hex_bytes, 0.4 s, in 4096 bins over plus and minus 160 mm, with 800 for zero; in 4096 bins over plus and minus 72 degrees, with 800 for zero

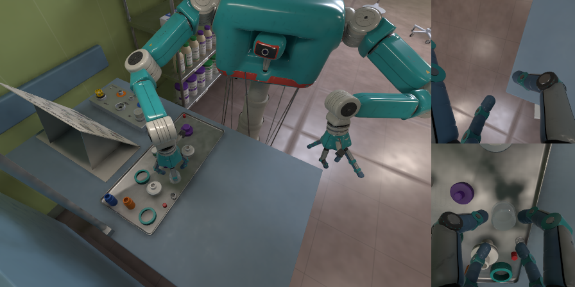R -131 653 361, 1 100 -1, 33 -1 -94, 53, tips 0 -33 123, 33 0 123, 0 33 123, -33 0 123. L 415 585 361, 22 92 -33, -88 4 -48, 36, tips 0 25 124, 96 0 108, 0 -24 123, -96 0 108. Base. Camera 1578, 3 81 59, 100 -3 0

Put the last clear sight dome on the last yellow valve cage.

7FC80E9BC80080080093C800800800800800800800800800800800800800800800800800800B66800800800800800800800800800800800800800800800
